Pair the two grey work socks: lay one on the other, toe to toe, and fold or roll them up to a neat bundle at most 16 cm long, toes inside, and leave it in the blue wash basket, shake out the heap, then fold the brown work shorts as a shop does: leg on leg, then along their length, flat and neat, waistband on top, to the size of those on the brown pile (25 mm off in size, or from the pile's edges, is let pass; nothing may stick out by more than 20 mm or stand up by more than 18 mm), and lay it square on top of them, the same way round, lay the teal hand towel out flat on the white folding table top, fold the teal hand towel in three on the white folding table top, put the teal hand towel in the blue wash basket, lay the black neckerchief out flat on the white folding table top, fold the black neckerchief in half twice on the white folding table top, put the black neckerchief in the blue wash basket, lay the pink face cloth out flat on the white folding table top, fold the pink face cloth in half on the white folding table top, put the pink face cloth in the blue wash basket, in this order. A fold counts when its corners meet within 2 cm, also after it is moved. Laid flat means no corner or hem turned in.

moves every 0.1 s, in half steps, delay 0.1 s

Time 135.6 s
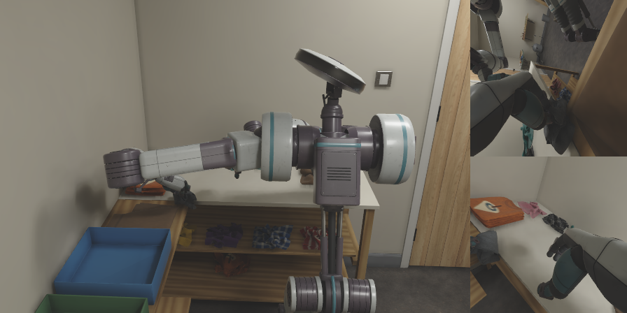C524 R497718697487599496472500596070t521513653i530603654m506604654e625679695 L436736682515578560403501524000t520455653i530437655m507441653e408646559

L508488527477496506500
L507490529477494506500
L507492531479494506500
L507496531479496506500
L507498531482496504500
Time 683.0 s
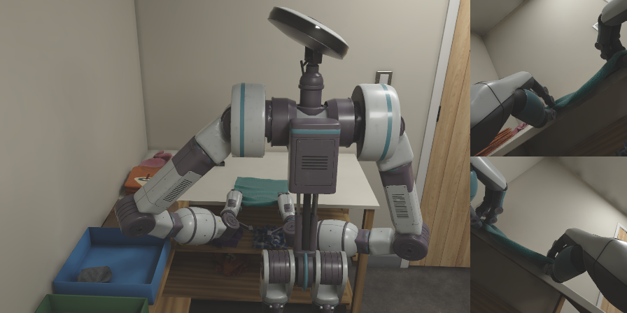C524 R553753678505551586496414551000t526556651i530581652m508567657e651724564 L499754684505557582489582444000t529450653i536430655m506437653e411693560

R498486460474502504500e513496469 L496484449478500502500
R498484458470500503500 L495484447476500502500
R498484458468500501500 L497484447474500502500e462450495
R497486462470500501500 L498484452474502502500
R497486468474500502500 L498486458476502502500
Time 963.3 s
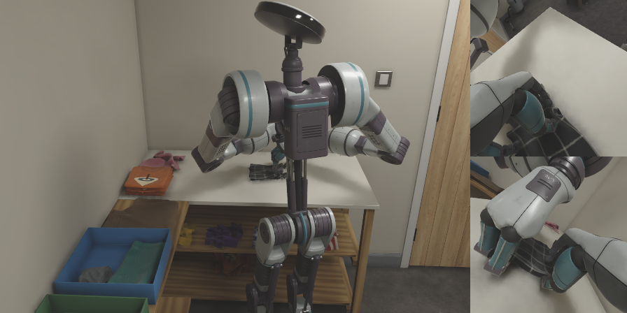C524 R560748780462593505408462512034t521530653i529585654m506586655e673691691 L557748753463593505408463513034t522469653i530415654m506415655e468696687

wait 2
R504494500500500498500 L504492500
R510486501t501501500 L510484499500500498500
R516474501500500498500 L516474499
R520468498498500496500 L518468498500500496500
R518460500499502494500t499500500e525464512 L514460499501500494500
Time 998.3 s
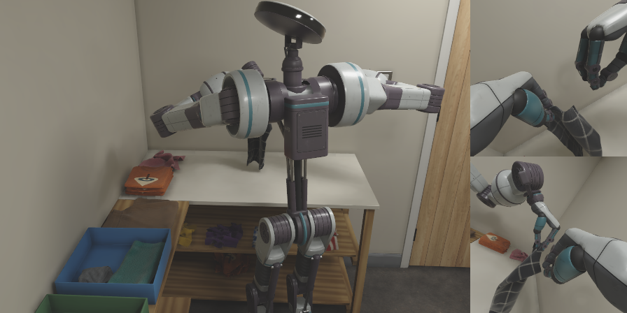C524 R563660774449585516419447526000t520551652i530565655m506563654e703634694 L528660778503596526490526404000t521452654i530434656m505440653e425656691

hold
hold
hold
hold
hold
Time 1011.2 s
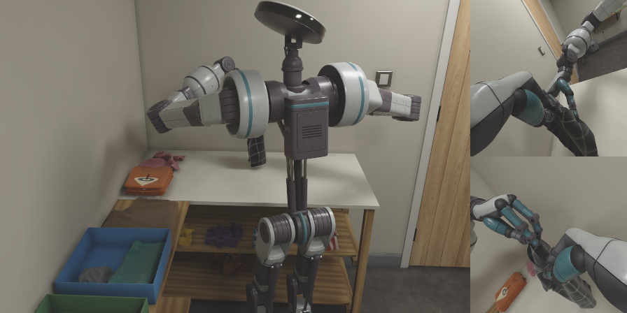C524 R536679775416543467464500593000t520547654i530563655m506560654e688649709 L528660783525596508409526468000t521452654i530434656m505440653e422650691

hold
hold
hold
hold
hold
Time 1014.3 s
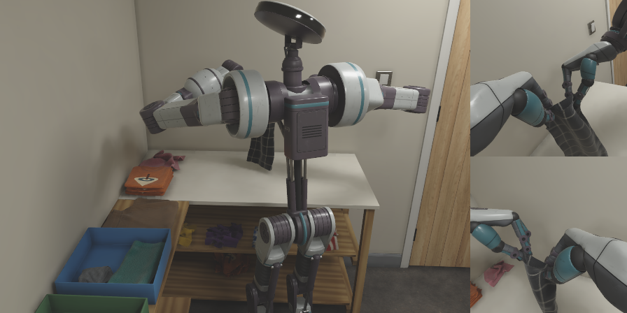C524 R550668779434575501492492599000t520547654i530563655m506560654e694638707 L528661783525596514455524414000t521452654i530434656m505440653e416650686

R518482506505512484500 L500498500496472498500
R516484503507510485500 L500502500494472497500
R516482503507512485500 L502500500494472499500
R516484503507512485500 L500500500496474500500
R516486503505510486500 L500500500496476500500
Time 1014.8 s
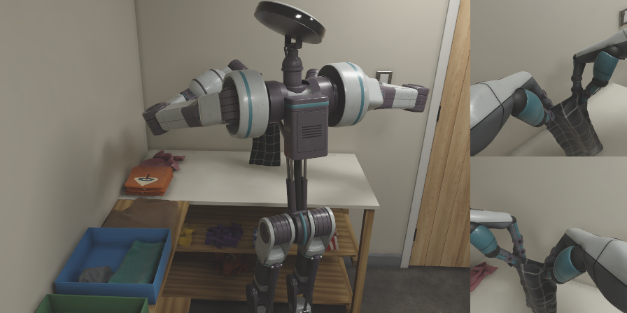C524 R555664780445583512502486599000t520547654i530563655m506560654e692637709 L529661783523596515478520405000t521452654i530434656m505440652e419652688

R514488503505510486500 L498502500496478500500
R512490501503508490500 L498502502496482500500
R510492501503504492500 L496502502498488500500e503496506
R510494503502502496500
L492500501500498502500
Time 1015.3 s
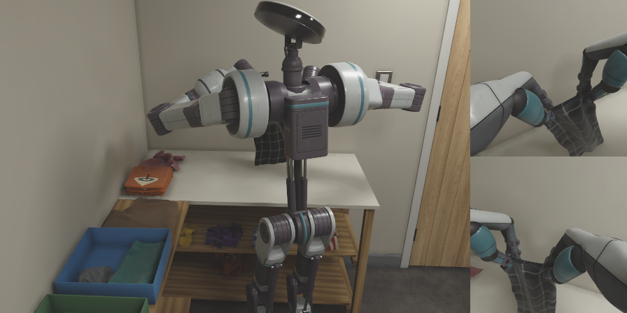C524 R557662781454587518506482598000t520547654i530563655m506560654e691637711 L530661783522596516493518402000t522452654i531434656m505440652e422652690

L492500501
hold
R506500501
hold
hold
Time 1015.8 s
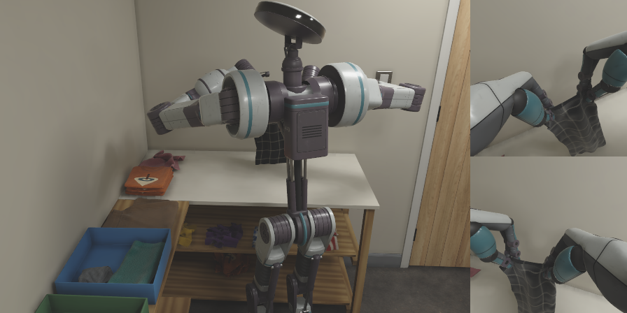C524 R558662781454587519507482598000t520547654i530563655m506560654e690637711 L530661783522596516493518402000t522452654i531434656m505440652e422652690

hold
hold
hold
hold
hold
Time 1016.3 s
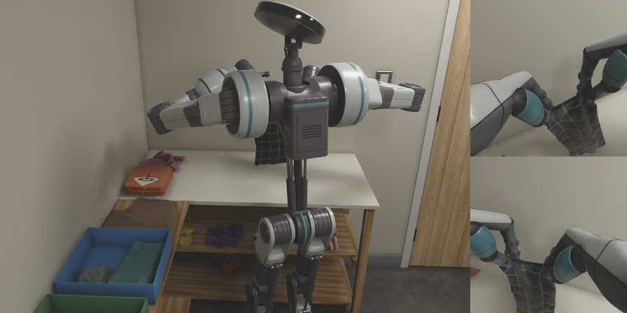C524 R558662781454587519507482598000t520547654i530563655m506560654e691637711 L530661783522596516493518402000t522452654i531434656m505440652e422652690

hold
hold
hold
R504498500 L494500501
R502498500 L496500502
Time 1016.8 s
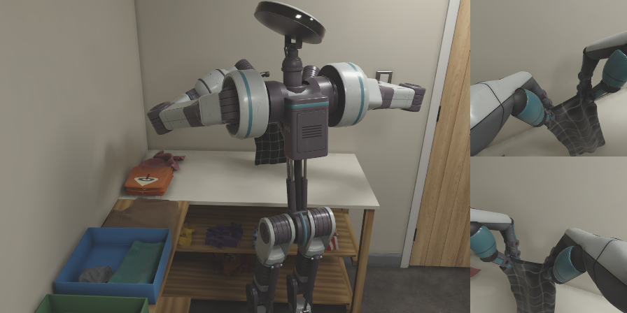C524 R557662781454587519507482598000t520547654i530563655m506560654e690637712 L530661783522596516493518402000t522452654i531434656m505440652e422652690

R500500502 L498500502
R498500502 L500502502
hold
L498500500
hold
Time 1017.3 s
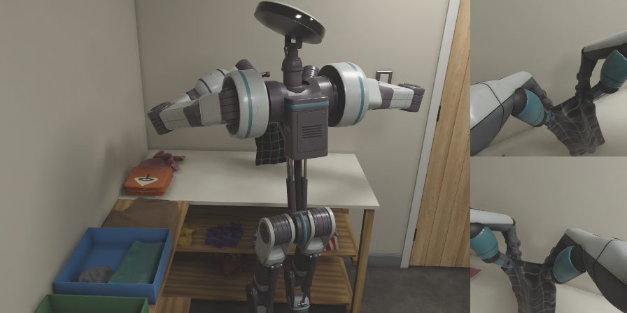C524 R557662781454587519507482598000t520547654i530563655m506560654e690638712 L530661783522596516493518402000t522452654i530434656m505440652e422652691

hold
hold
B497500499
B489499494
B477497488
B464496482
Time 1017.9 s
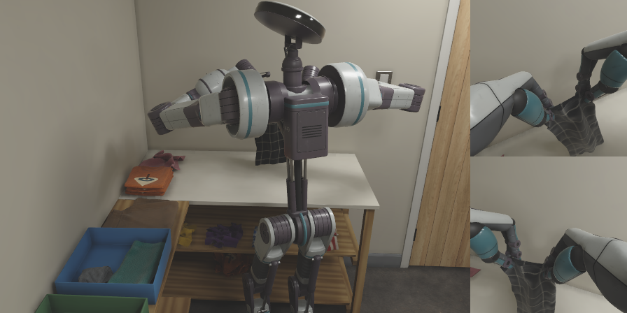C524 R559662780454587519508483598000t520547654i530563655m506560654e693638706 L532662782522596515492517402000t522452654i530434656m505440652e425652689

B452495476
B443494471
B437494468
B433494467
B432494466
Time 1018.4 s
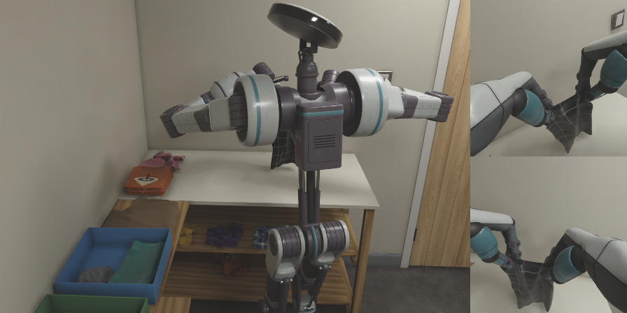C524 R585662752456587524517482597000t520547654i530563655m506560654e712638663 L558661756523596513483518403000t522452654i530434656m505440652e443652674

B434494466
B438494468
B444495471
B452495476
B463496481
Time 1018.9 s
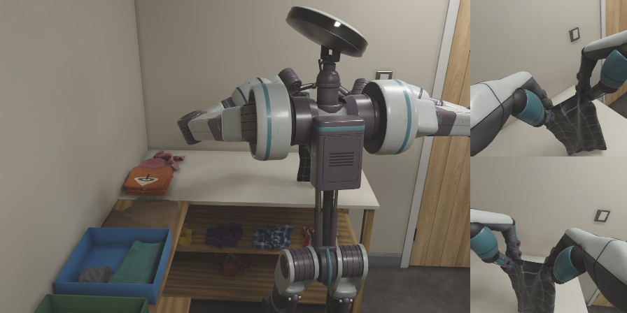C524 R611661716459586529528482594000t520547654i530563655m506560654e726638616 L585661723524596511472518406000t522452654i530434656m505440653e461652656

B475497487
B487499493
hold
hold
hold
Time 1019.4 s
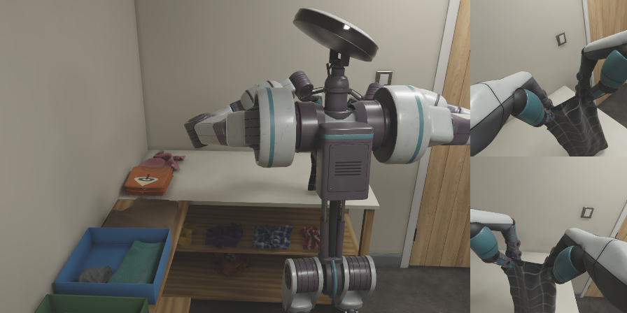C524 R618662705460586530531482593000t520547654i530563655m506559654e729638605 L592661714525596510469518407000t522452654i530434656m505440653e464652652

hold
hold
hold
hold
hold
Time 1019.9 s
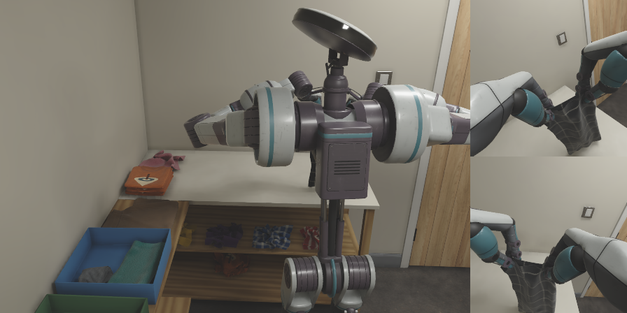C524 R617661706460587530531482593000t520547654i530563655m506560654e729638606 L592661714525596510469518407000t522452654i530434656m505440653e464652652

hold
hold
R500500498 L500498498
hold
L500500500
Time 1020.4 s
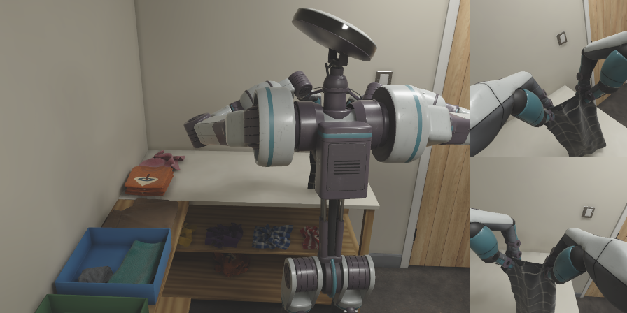C524 R617662706460587530531482593000t520547654i530563655m506559654e729638606 L592661714525596510469518407000t522452654i530434656m505440653e464652652

hold
hold
hold
hold
hold
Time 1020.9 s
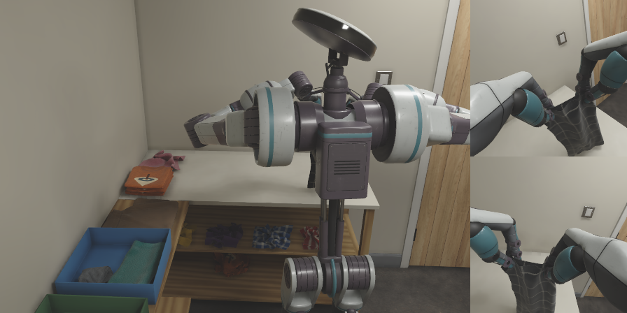C524 R617662706460587530531482593000t520547654i530563655m506559654e729638606 L592661714525596510469518407000t522452654i530434656m505440653e464652652

hold
hold
hold
hold
hold
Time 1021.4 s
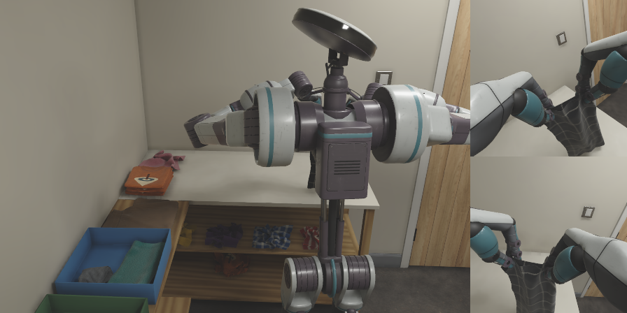C524 R617662706460587530531482593000t520547654i530563655m506559654e729638606 L592661714525596510469518407000t522452654i530434656m505440653e464652652

hold
hold
hold
hold
hold
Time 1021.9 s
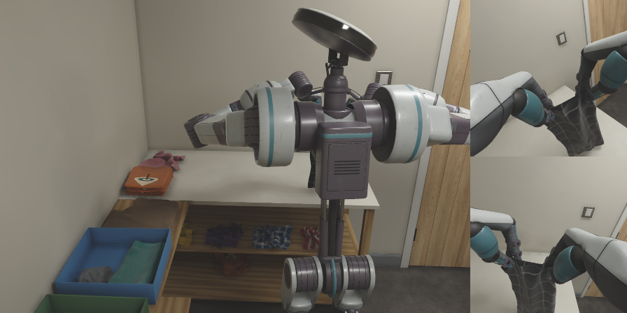C524 R617662706460587530531482593000t520547654i530563655m506559654e729638606 L592661714525596510469518407000t522452654i530434656m505440653e464652652

hold
hold
hold
R495500492498498500500 L493502489498498500500
R490500481498496500500 L486502477498496502500
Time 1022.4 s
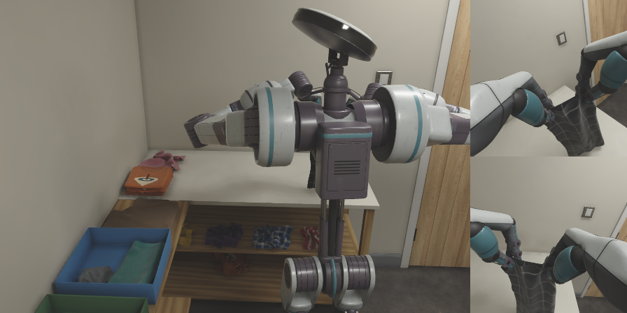C524 R617662705460587529531483594000t520547654i530563655m506559654e729638606 L591661714525596510469517406000t522452654i530434656m505440653e464652652

R481504468496494502500 L477506462496494502500
R475508460494492501500 L472508449494492501500
R470514451492488501500 L465516441492488501500
R466520449490488501500 L463522437492488503500
R466526449490488503500 L463528439490488503500e470508477
